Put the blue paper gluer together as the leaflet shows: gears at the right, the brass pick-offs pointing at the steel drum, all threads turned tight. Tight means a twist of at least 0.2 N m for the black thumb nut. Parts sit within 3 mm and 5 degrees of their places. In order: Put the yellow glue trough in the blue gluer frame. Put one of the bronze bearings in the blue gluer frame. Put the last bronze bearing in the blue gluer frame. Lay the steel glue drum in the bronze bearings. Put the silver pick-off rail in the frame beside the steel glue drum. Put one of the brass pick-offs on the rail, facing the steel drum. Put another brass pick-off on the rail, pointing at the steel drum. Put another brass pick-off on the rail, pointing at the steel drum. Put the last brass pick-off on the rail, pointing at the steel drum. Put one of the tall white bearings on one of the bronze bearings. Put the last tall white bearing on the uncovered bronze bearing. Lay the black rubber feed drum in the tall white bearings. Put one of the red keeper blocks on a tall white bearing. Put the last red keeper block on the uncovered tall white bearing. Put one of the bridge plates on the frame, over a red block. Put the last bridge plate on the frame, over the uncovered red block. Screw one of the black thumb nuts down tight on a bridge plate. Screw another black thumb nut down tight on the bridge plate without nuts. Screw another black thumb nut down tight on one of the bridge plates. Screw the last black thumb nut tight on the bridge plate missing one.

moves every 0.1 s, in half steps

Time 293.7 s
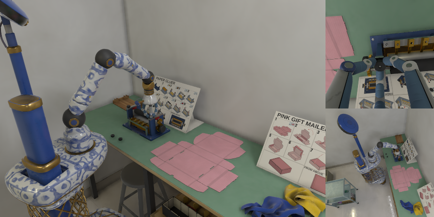C525 R473692633500600500497500600018t500484645i516507646m485509646e427587581

R502498501498604499500t500518490i474489484
R502498501498602499500i474490484m524485484
R502498501500586500500i474491484m523484484
R502498501500568500500
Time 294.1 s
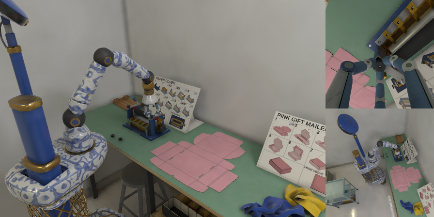C525 R473692633500600500561500579018t500484645i516506645m486509646e424586585

R503498500500560500500
R503498500500558500500i473492484
R503496500500558500500
R503496500498558499500
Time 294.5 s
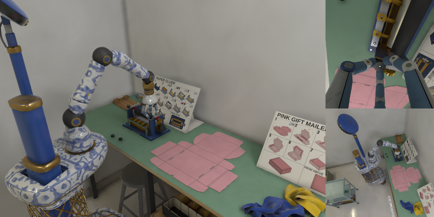C525 R473692633500600500587500550018t500484645i516506646m485509646e422586588

R503498500498558499500
R503498500500558500500i473493484m523484484
R503498500501558498500
R503498500501558498500i471496483m521482484
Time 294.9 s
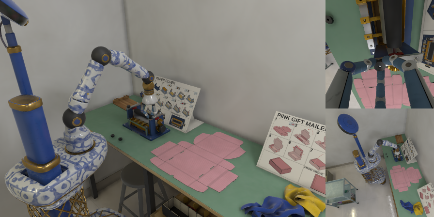C525 R473692633500600500600499504018t500484645i517504645m487511645e420585590

R503496500500558500500
R503496500500556500500
R501498498498542499500i470498484m520480484
R501496498498528499500
